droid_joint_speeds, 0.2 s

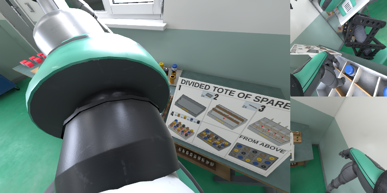R joints 10 124 32 102 117 -79 28, 417 -311 527, 0 0 -100, 100 0 0, 96, tips 15 -12 123, 21 106 124, 4 106 125, -13 107 122, -28 104 102. L joints 30 136 -82 127 -14 54 42, 137 404 122, 2 -8 -100, -20 98 -8, 30, tips 14 -16 124, 15 -77 125, 6 -44 73, -10 -42 63, -22 -40 57. Torso joints 282. Base. Head 71 48. Camera 62 73 532, 15 63 -76, 94 -33 -8

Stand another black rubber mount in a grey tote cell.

[-0.01, 0.00, 0.00, -0.01, 0.00, 0.00, 0.00, 0.00, 0.000, 0.000, 0.000, 0.000, 0.000, 0.000, 0.000, 0.000, 0.000, 0.000, 0.000, 0.000, 0.000, 0.000, 0.000, 0.01, -0.17, 0.15, -0.59, 0.32, 0.08, 0.41, 0.69, 0.000, 0.000, 0.000, 0.000, 0.000, 0.000, 0.000, 0.000, 0.000, 0.000, 0.001, 0.010, 0.003, 0.000, 0.005, 0.000, 0.000, 0.000, 0.00, 0.00, 0.00]
